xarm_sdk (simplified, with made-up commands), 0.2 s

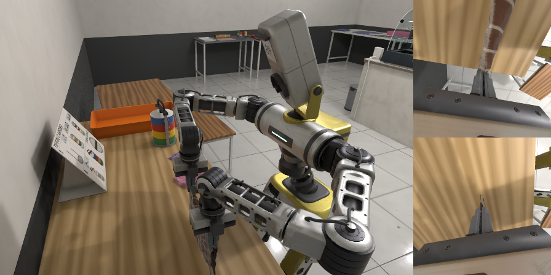R 391 -104 160, 1 0 -100, -99 14 -1, 2. L 429 143 161, 0 0 -100, -99 13 0, 2. Base. Camera 653 584 760, -38 -79 -48, -90 43 0
right.set_servo_cartesian([391.0, -103.7, 160.4, -179.2, 0.0, -97.9])
right.set_gripper_position(16)
left.set_servo_cartesian([428.5, 142.7, 160.8, 179.9, 0.3, -97.7])
left.set_gripper_position(16)
base.move(0.0, 0.0, 0.0)

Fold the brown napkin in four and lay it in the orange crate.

right.set_servo_cartesian([357.5, -103.4, 161.7, -179.5, 0.3, -98.3])
right.set_gripper_position(28)
left.set_servo_cartesian([396.9, 143.1, 163.3, 179.7, 0.1, -98.4])
left.set_gripper_position(26)
base.move(0.1, 0.0, 0.0)
